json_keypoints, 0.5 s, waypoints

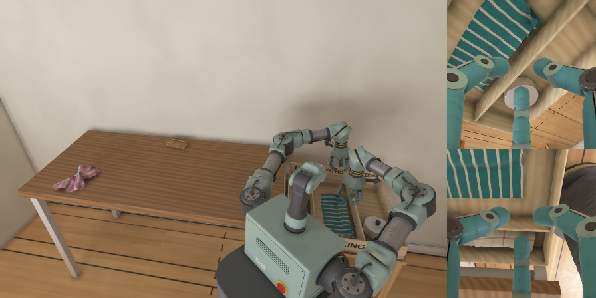R 503 64 967, 8 -2 -100, -97 -25 -7, 29, tips 0 -23 146, 19 11 147, -19 11 147. L 661 232 968, 19 -5 -98, 90 41 16, 29, tips 0 22 146, 19 -11 147, -19 -11 147. Base. Camera -502 -383 1880, 48 68 -55, 81 -58 -2
{"right": {"points": [492.7, 66.2, 1086.5, 526.1, 69.8, 968.7, 478.9, 57.8, 965.1], "thumb": [0.0, -22.5, 146.4], "index": [19.4, 11.1, 146.5], "middle": [-19.2, 11.5, 146.5]}, "left": {"points": [637.3, 238.0, 1085.4, 682.5, 242.5, 971.7, 638.8, 222.4, 963.9], "thumb": [0.0, 22.3, 146.5], "index": [19.4, -11.3, 146.9], "middle": [-19.4, -11.1, 146.8]}, "base": [0.0, 0.0, 0.000]}

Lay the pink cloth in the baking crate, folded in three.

{"right": {"points": [488.4, 71.9, 1088.5, 522.1, 73.9, 970.8, 474.6, 62.2, 967.2], "thumb": [0.0, -23.3, 146.7], "index": [19.2, 11.1, 146.6], "middle": [-19.4, 11.6, 146.6]}, "left": {"points": [632.9, 243.2, 1087.2, 678.8, 247.2, 973.7, 634.8, 227.0, 965.8], "thumb": [0.0, 22.5, 147.0], "index": [19.4, -11.2, 146.9]}, "base": [-70.7, 76.1, 0.039]}
